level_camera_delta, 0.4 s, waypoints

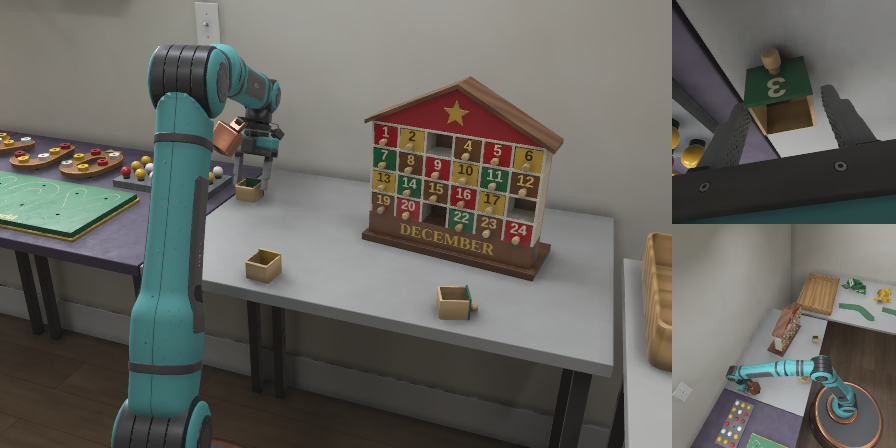R -213 633 1581, -13 94 -32, 92 0 -38, 67. Base. Camera 671, 0 43 90, 100 -1 0

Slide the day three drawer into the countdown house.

R499508498500500500500 B500500500
